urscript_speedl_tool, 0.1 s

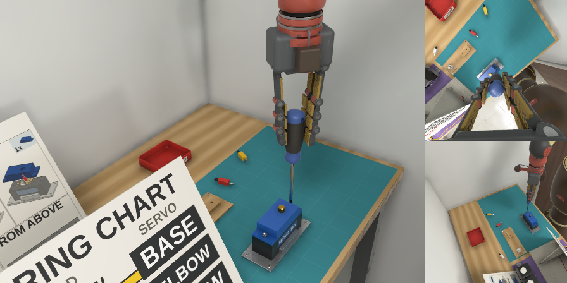R 119 393 619, 1 100 -1, 98 -1 18, 32. Camera 613, -3 55 84, 100 5 0

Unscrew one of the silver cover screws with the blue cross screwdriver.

speedl(in_tool([-0.007, 0.011, 0.001, 0.03, 0.02, 2.16]), a=5)
rq_move(212)
